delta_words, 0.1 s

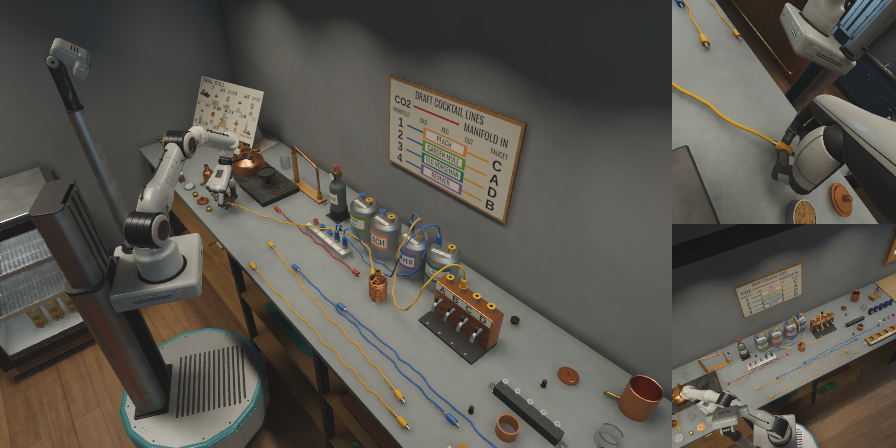R -568 1201 1739, 6 100 -2, -37 0 -93, 1, tips 25 50 154, 26 82 156, 9 64 89, -14 62 79, -32 60 72. Base. Camera 2029, -4 61 79, 100 6 0

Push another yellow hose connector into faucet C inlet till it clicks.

R left 6 down 19 away 4 tipaway 1 close 1t502521490i505478487m500500500r500500500l501500500 B500500500
